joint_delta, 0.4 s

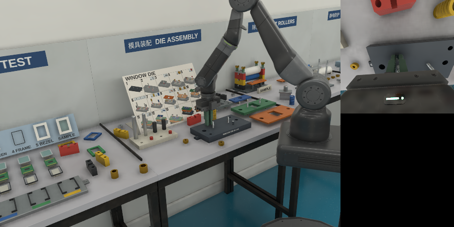R joints 1 43 101 0 35 34, 491 -73 45, 1 0 -100, -58 -81 -1, 9. Torso joints 463. Base. Camera 127 1200 600, 38 -86 -35, -92 -38 -7

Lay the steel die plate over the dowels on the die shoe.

R500498499500504500513 B500500500
